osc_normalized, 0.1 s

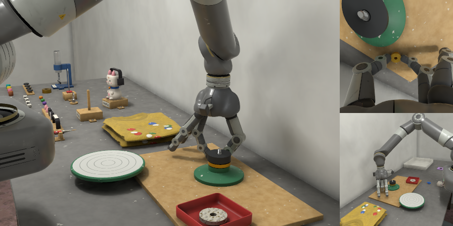R 627 14 36, 0 1 -100, -41 91 1, 24, tips 0 -26 176, 30 113 167, 0 21 178, -30 116 164. Camera -114 -771 453, 58 77 -28, 80 -60 -1

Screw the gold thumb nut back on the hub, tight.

[-0.002, -0.002, 0.083, -0.002, 0.000, 0.015, 0.88, 0.000, 0.000, 0.000, 0.000, -0.015, 0.011, 0.000, 0.000, 0.000, 0.000, -0.014, 0.008]
